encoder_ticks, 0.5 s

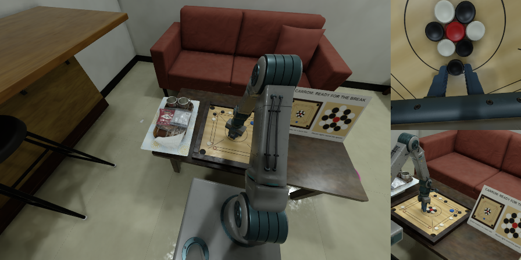R joints -8 45 -3 113 6 22 26, 516 46 520, -1 0 -100, -42 -91 0, 27. Torso joints 265. Base. Camera -6 167 1266, 56 13 -82, 23 -97 0
1956,2563,2015,3338,2113,2297,2340,27,265,0,0,2048

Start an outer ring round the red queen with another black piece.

1961,2581,2016,3325,2113,2291,2337,38,265,0,0,2048
